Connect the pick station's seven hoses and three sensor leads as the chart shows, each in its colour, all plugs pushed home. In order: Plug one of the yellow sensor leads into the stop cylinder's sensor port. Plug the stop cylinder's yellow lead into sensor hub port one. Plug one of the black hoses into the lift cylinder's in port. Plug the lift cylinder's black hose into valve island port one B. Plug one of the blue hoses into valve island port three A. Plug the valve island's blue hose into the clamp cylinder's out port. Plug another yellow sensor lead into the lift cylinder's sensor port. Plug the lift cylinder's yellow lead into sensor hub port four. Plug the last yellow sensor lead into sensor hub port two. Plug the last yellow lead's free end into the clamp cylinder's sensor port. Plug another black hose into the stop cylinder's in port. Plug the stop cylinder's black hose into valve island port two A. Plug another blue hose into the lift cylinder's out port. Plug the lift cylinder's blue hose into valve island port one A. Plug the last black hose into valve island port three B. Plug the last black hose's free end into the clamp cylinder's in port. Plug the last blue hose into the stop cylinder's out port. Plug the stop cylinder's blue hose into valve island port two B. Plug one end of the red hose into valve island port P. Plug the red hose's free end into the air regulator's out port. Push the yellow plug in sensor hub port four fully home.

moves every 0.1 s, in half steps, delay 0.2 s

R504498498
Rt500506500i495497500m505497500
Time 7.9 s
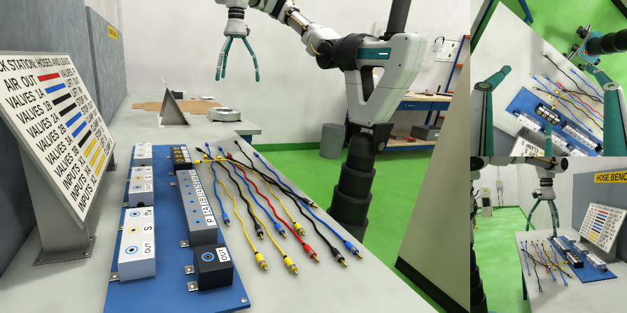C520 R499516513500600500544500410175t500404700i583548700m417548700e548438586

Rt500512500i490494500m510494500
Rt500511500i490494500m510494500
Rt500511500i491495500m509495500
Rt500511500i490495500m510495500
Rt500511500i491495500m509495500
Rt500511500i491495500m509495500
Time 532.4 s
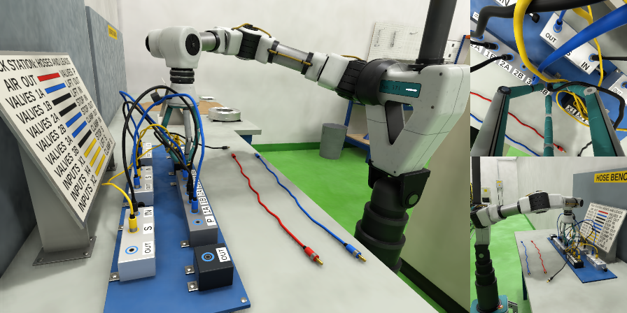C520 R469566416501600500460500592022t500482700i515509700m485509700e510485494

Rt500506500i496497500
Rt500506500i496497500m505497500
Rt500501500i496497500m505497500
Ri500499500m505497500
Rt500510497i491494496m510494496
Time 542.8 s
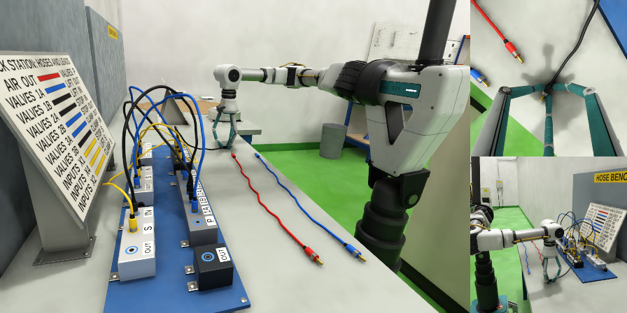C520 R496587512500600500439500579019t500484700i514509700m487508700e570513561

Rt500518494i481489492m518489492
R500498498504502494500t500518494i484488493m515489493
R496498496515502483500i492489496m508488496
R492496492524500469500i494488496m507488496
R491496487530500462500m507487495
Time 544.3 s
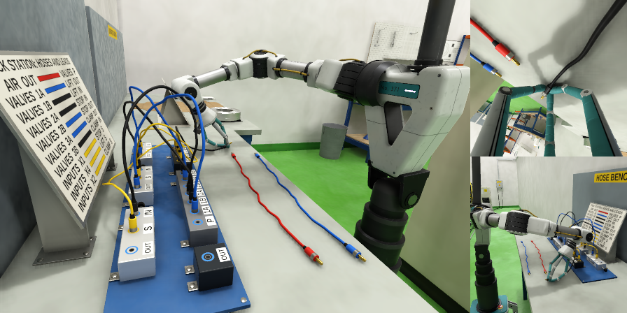C520 R495586512552577538440500580005t500487698i504505696m496507697e529502534

R510442505483500521500
R510436505481500527500
R510446503483500525500
hold
R504482498494500508500i490491495m511487494
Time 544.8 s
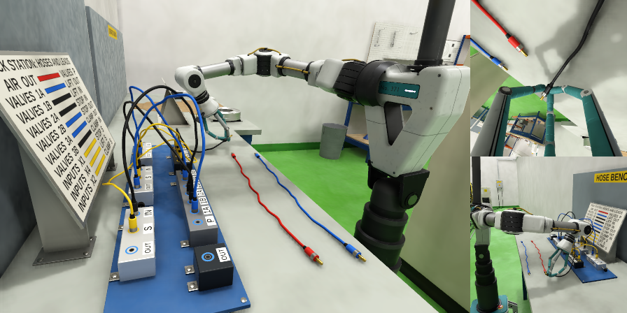C520 R495577512544583533440500580006t500486698i504505696m496507697e533500538

hold
hold
hold
hold
R502498498
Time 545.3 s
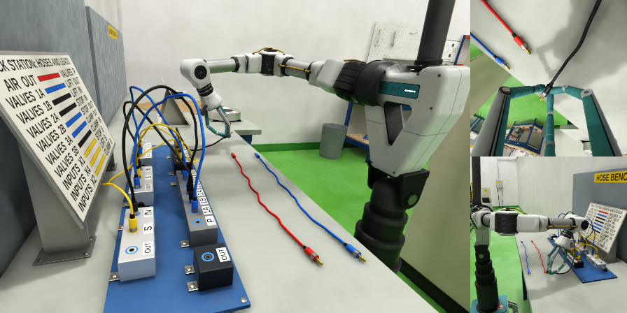C520 R495575512540587530440500580007t500486699i504506696m495507697e538500542

R502486498496498506500t500523491i481484490m520482489
R502464498489494515500t500526489i478483487m524482486
R500432498476490529500t500527489i477482487
R500402498466486542500
R492388498455482552500
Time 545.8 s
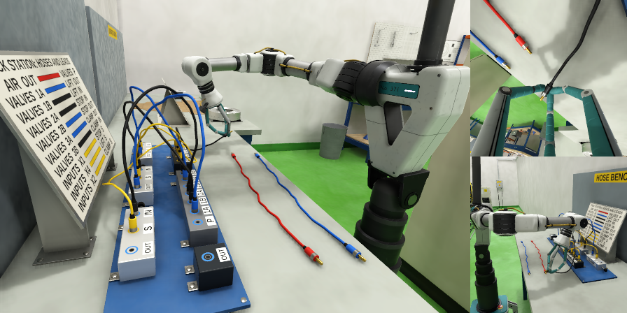C520 R495572512536589528439500579007t500486698i504507696m496507697e540500544

R476388495449480555500
R454404494447478555500
R428422492445478553500
R410438489443476549500
R400446491441476549500
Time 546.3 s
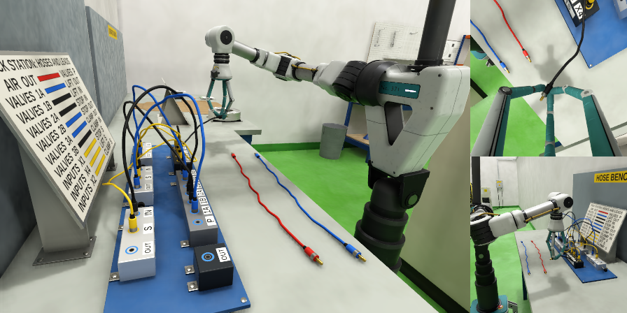C520 R488553509499600499429500570007t500486698i503507696m496507697e558504556

R392452488439476547500
R389456484437478547500
R383470472442480543500
R378492453450484535500
R377514435460488528500e449482479
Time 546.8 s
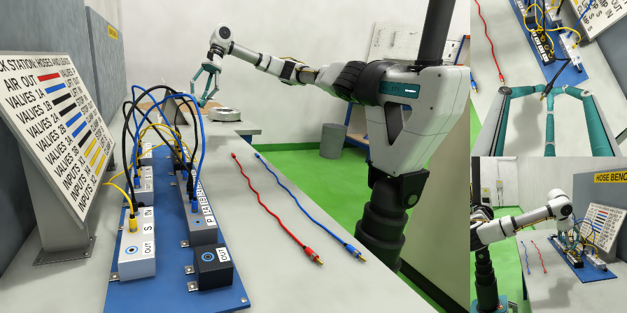C520 R467543505474589462419502558007t500486698i503507696m496507697e566509559

R378530421467490522500e430476468
R380538413471492518500e418476460
R383544412473492517500
R396546420477494515500
R423544438481496511500
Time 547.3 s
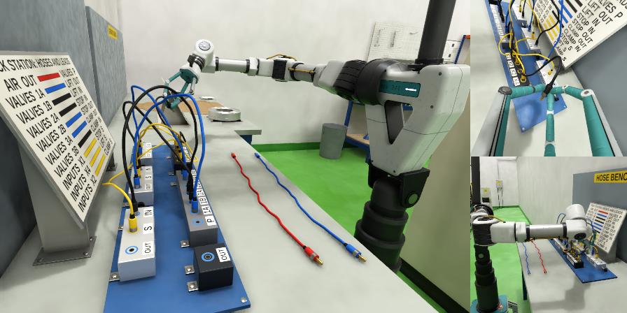C520 R439544490464566434412501548007t500486698i503507696m496507697e556506554

R450542453485500509500
R466540462488500507500
R470540464490500505500e469536476
R472544466492498506500e467558474
R476550471492500506500e473580477
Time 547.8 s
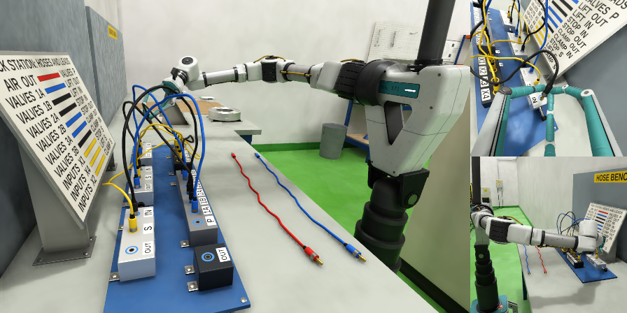C520 R425553479462555426411500546007t500486698i503507696m496507697e543507546

R481558475492500506500e481592477
R487560483e485592477
R491556485e489578477
R494540492e491562479
R500522494498502502500e493538488
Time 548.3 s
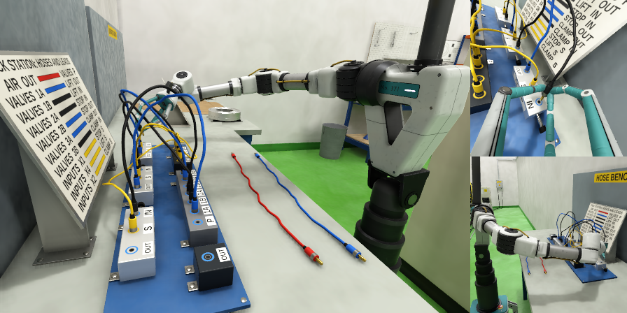C520 R419563473461550423411500545007t500486698i503507696m496507697e538520542

hold
hold
R502496496500500500500
hold
hold
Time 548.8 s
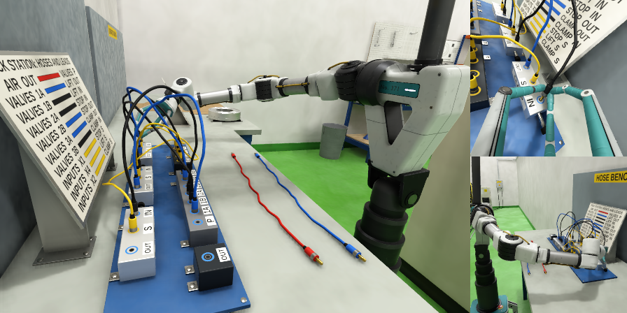C520 R418568473460549423411500546007t500486698i503507696m496507697e538527541

R504496498
hold
R504498498
R502502496
R500506496498500500500
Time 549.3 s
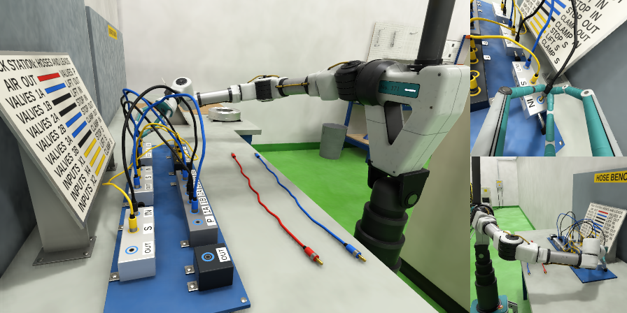C520 R418568472460550423411500546007t500486698i503507696m496507697e537527541

R498506494
R498506494498498498500
hold
hold
hold
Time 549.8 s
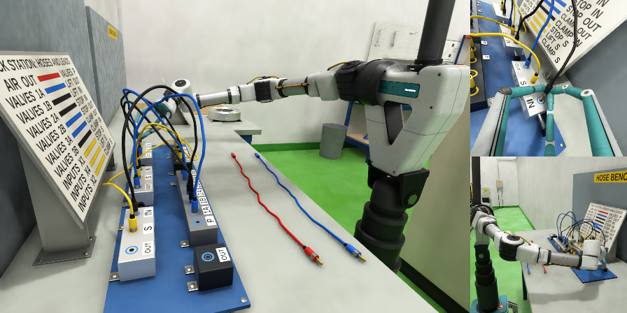C520 R418569472461549422411501545007t500486698i503507696m496507697e537528540

hold
hold
hold
hold
R504494498
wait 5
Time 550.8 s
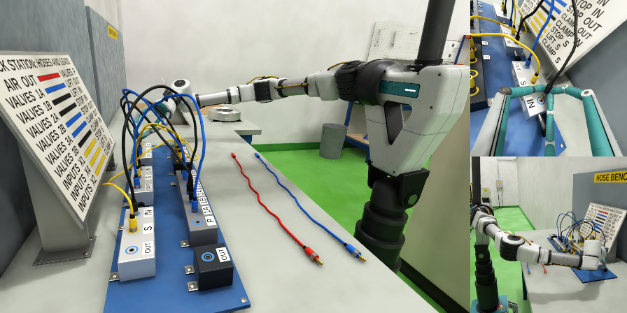C520 R418569472461549422411501545007t500486698i503507696m496507697e536528539

R502500498500502502500e496516494
R500504498
R500506496
R498504496
R500502496
hold
R502500498
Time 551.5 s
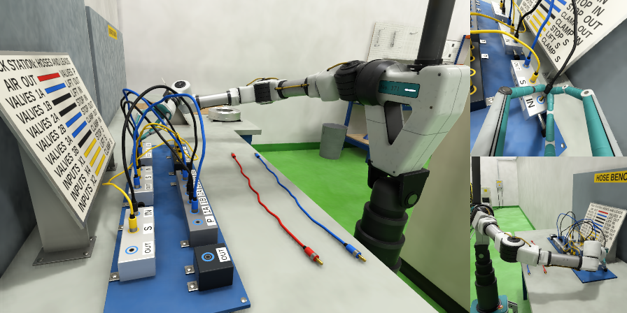C520 R417570472460549422411501546007t500486698i503507696m496507697e536530539

R504502500
R504502500e496518492
R504502500e498516494
R504500500
hold
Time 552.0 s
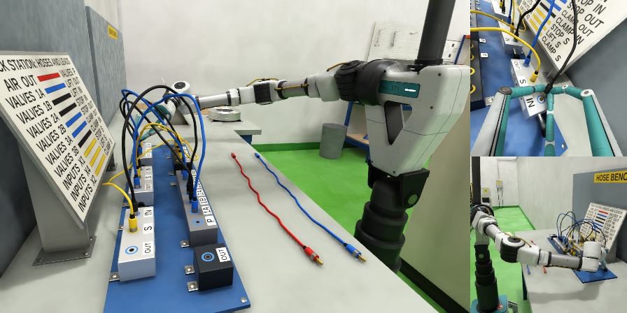C520 R417571472460549422411501546007t500486698i503507696m496507697e536531538

hold
hold
R506500504
R507498510502500498500t500523491i481484490m520483489
R509498515504500498500t500521492i483486491m518485490
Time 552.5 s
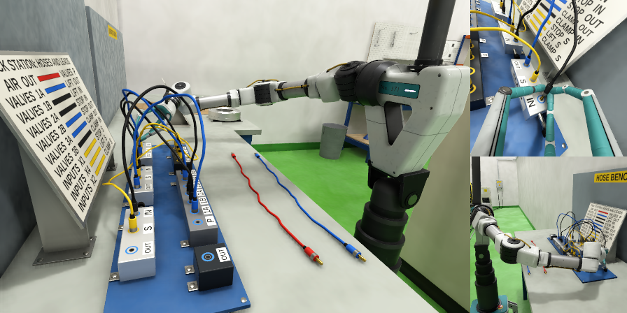C520 R417571472460549422411501546007t500486698i504507696m496507696e536532538

R509498515t500520492i485487492m516486491
R509502511t500519493i486487493m515487492
R508504508t500518494i487488494m514487493
Rm513488493
Rt500517494i487489493m512488493
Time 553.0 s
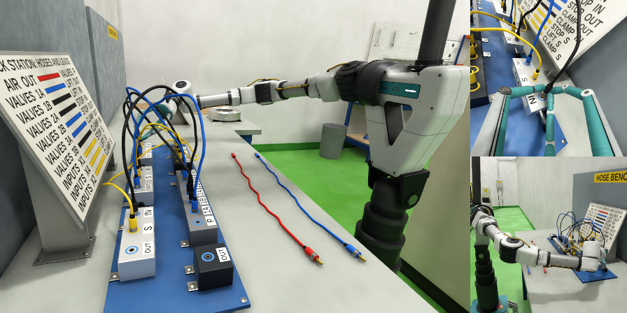C520 R418571473461550423411501546007t500486699i504507696m496507697e537531539

hold
Ri488489494m512489494
hold
Rm511489494
Rt500516494
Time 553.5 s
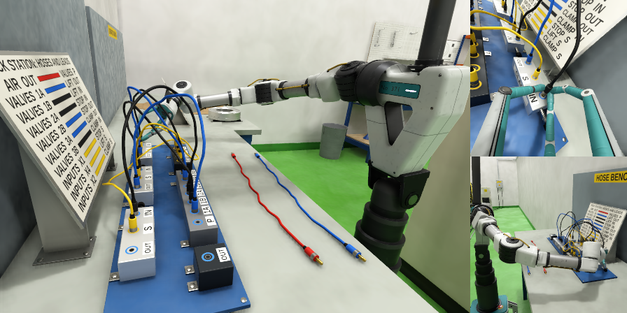C520 R419571474461550423411501546007t500486699i505507696m496507697e537531540

R502502500504500498500t500521492i482486490m517485490
R502502500508500496500t500526489i476483486m523482486
R502504500514500493500t500527489
R502504500518500493500m523482486
R502506500521500491500
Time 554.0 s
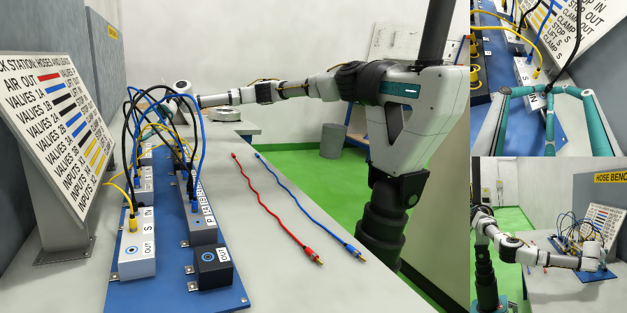C520 R419571474461551423411501546007t500486698i504507696m497507696e537531539

R502508500521500491500
R502508502519500491500
R504504502
R504506504508500496500
R504506504
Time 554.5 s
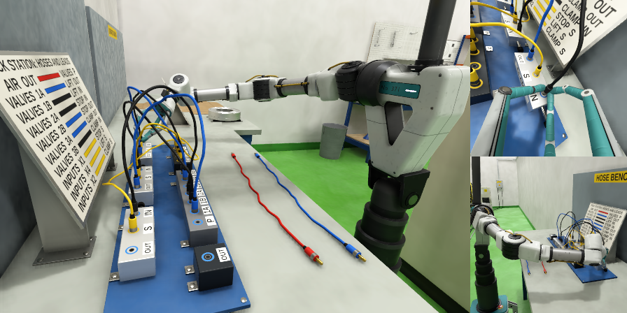C520 R419572474464561430411501546006t500486698i504507696m497507696e534527538

hold
hold
hold
R504506502508500496500
R502508502514500493500t500531487i471479483m529478482
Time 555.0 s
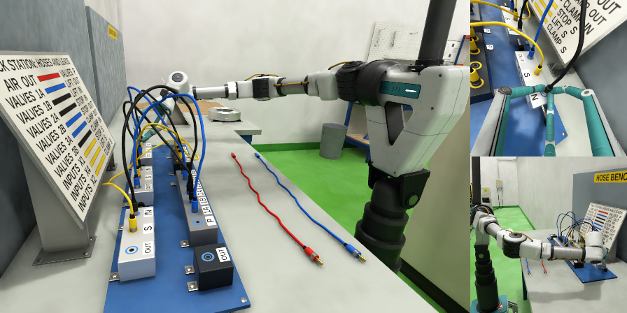C520 R419573474465564431411501546006t500486698i504507696m497507696e533527537

R502508500519500491500t500532486i469478481m530478481
R502510500519500491500
R502510502
hold
hold
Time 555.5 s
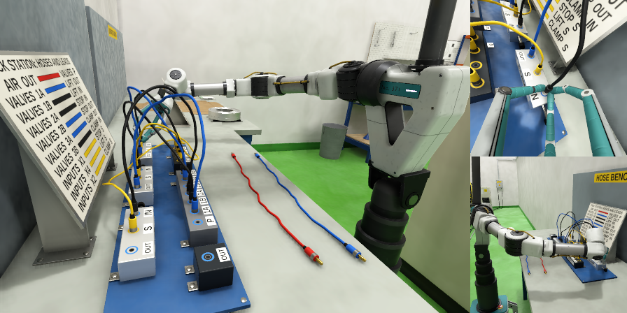C520 R419573474467569436411501546006t500487698i504507696m497507696e531524535

hold
R504504504t500525490i476483487m523483486
R504494504506500498500t500509497i492494496m508494496
R504482500512500495500t500499500i501500500m499500500
R504468494521500491500t500499500i501500500m499501500
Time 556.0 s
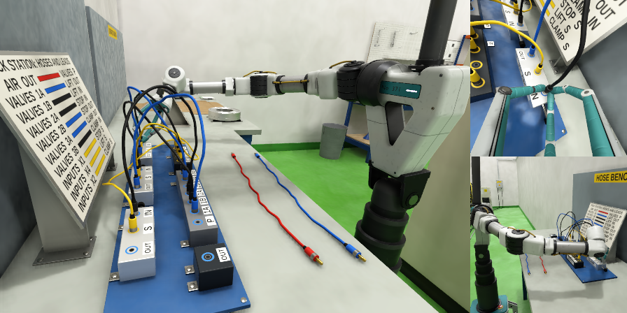C520 R419573474468571437411501546006t500487698i504507696m497507696e530524535

R503454484535500484500t500499500m499501500
R503448478551500477500
R499458476564500471500i500499500
R497470478570500468500t500501500
R495480482568502468500t500502500
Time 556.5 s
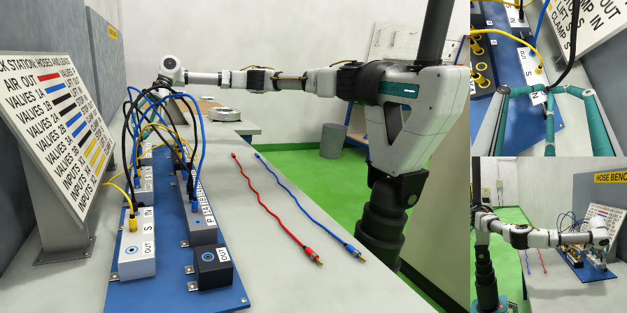C520 R419570474473580446411501546011t500484699i506508697m495508697e525517530

R497486484562502471500
R499490486551502477500t500500501i503501501m496501501
R501494490539500482500t500498501i505501502m494501502
R502496494525500487500i506501502m493500502
Rt500498500i505501501m495500501
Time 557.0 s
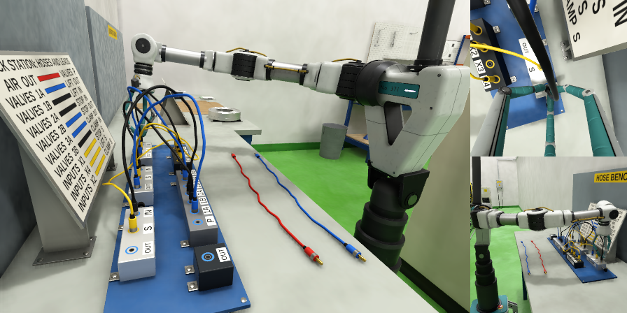C520 R419567473494599489411500546011t500485699i507508697m494508697e510504503

R504498498506500498500i503500501m496500501
hold
hold
hold
R508498498
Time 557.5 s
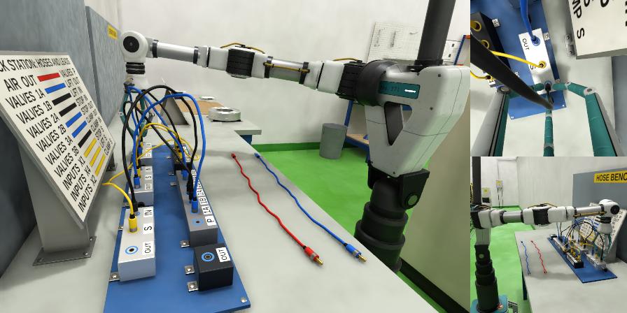C520 R419567473500600500411500546021t500483699i515509699m486509699e507501493

R508500498t500502500i498499500m502498500
R508500498502498500500t500505500i496497500m504497500
Ri496497500m504497500
R506498498t500505500i496498500m505498500
R506496498500500500500t500505500i496498500m505498500
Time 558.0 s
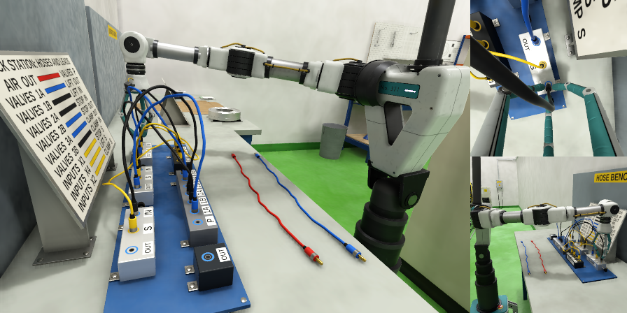C520 R419567473500600500411500546016t500485699i513507699m487507700e507502494

Rt500505500i496498500m505498500
Rt500505500i499500500m501499500
Rt500513494i482490491m517489491
Rt500529486i463479479m536478479
Rt500539478i451471466m549471466
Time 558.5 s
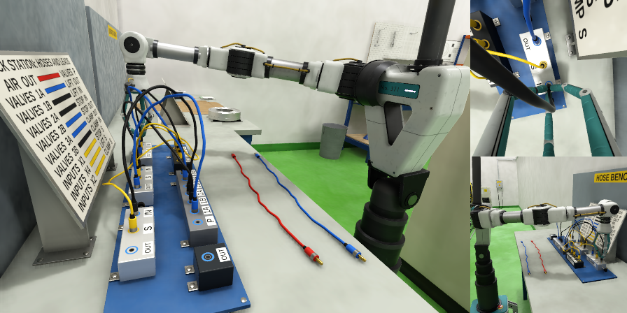C520 R419567473500600500411500546006t500492700i509505700m492505700e507501494

Ri452472467m548472467
hold
R506498498t500538480
R506502500
R506506500
hold
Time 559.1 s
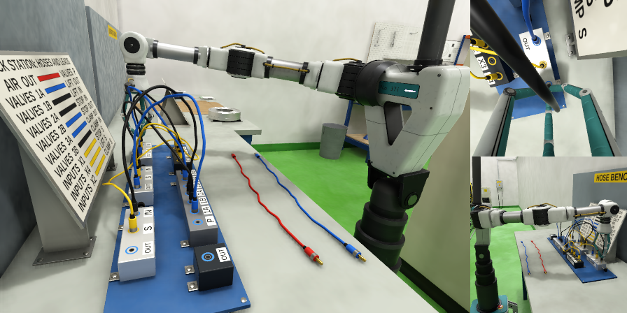C520 R419567473500600500411500546002t500494698i507504699m494504699e507502494

hold
R508506498
hold
R508510500
R508512500
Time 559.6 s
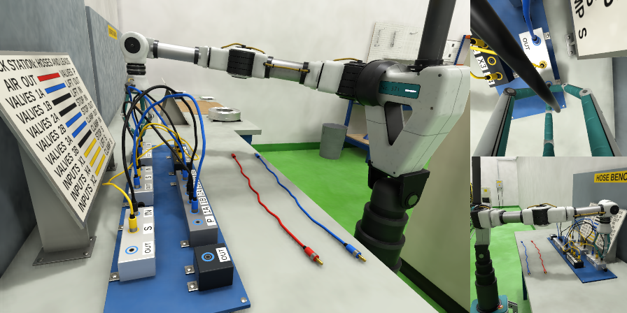C520 R419567473499600500411499546002t500494698i507505699m494504699e507502494

R508516500
R506518500
R506522500
R506524500
R506526500
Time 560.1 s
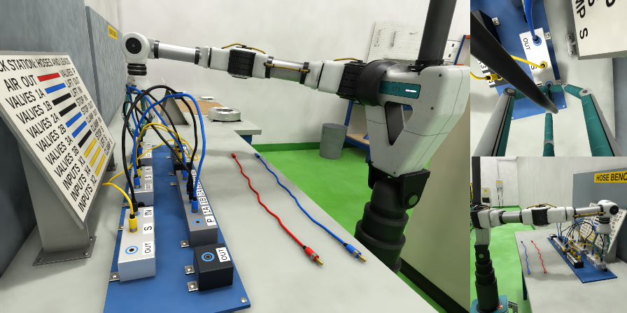C520 R420567473499600500411499546002t500494698i508505699m494504699e507502495

R506528500
R506522500
hold
hold
R506512500t500537480i452472468m547472468
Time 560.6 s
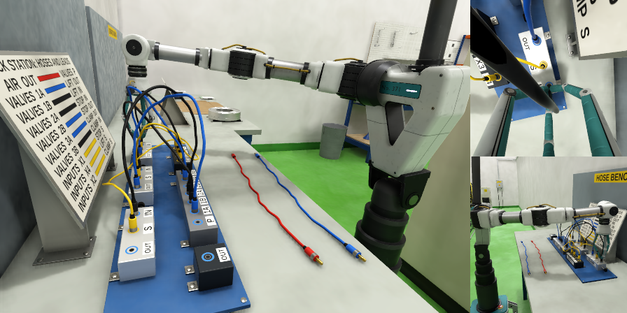C520 R420569473498600500411499546002t500494698i508505699m494504699e507503495

R506504502498500498500t500525487i465479479m535479479
R508502506480500507500t500501497i491494494m508495494
R511500513457500520500t500485501i510506500m489506500
R519498521428500534500t500482502i514508502m485509502
R522496529408500543500t500484503i515509503m484510504
